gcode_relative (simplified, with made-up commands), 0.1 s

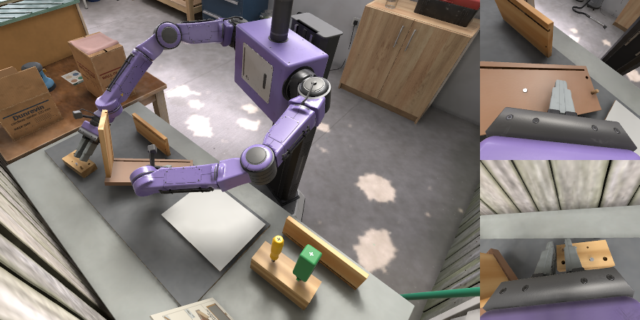R 781 -108 850, 71 41 -57, 49 -87 0, 21. L 521 67 822, -45 -63 -63, -81 58 -1, 0. Base. Camera 644 773 1624, -35 -58 -74, -88 48 4

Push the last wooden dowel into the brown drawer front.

T1 G91 G1 X3.3 Y2.1 Z-5.3
